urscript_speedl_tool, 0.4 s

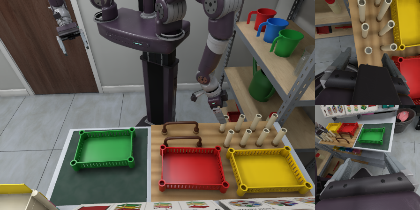R -405 478 866, 39 59 -71, -91 9 -41, 94. L 281 671 612, 47 87 -13, -28 0 -96, 94. Base. Camera 803, -2 71 71, 100 3 0

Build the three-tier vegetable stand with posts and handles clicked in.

speedl(in_tool([-0.001, 0.000, -0.001, 0.00, 0.00, 0.00]), a=5) # right
rq_move(0) # right
speedl(in_tool([0.001, 0.002, 0.031, -0.01, 0.00, 0.00]), a=5) # left
rq_move(109) # left
set_base([0.000, 0.000, 0.000])
